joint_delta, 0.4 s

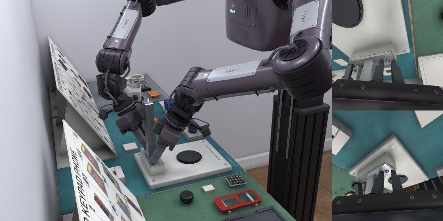R joints 83 7 -120 64 -55 36 8, 448 9 72, -40 29 -87, -59 -81 0, 16. L joints 56 49 -93 112 -35 -43 102, 453 94 72, 45 -21 -87, 42 91 -1, 16. Torso joints 821. Base. Camera 686 957 595, -28 -88 -39, -95 32 -4

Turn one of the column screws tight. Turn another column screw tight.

R524370378389480632328484 L448433561483393350733486 T501 B500500500
